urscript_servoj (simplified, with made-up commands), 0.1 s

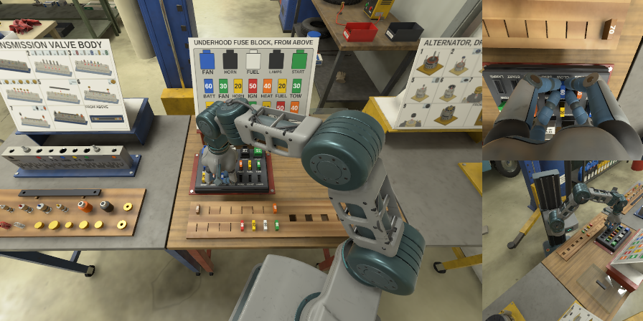R joints 5 -86 33 83 -1 63 7, 292 431 69, -1 1 -100, 25 97 1, 15, tips 0 -17 156, 17 0 157, 0 17 156, -17 0 156. Torso joints 573. Base. Head 29 54. Camera 3 198 674, 51 28 -81, 48 -88 0
servoj([0.0788, -1.4934, 0.5781, 1.4493, -0.0187, 1.1040, 0.1141])
rq_move(231)
set_thumb([0.000, -0.017, 0.156])
set_index([0.017, 0.000, 0.157])
set_middle([0.000, 0.017, 0.156])
set_ring([-0.017, 0.000, 0.156])
set_torso([0.573])
set_base([0.000, 0.000, 0.0000])
set_head([0.5053, 0.9503])

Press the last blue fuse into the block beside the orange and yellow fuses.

servoj([0.0747, -1.4878, 0.5632, 1.4449, -0.0197, 1.1247, 0.1135])
rq_move(210)
set_thumb([0.000, -0.025, 0.156])
set_index([0.025, 0.000, 0.157])
set_middle([0.000, 0.025, 0.156])
set_ring([-0.025, 0.000, 0.156])
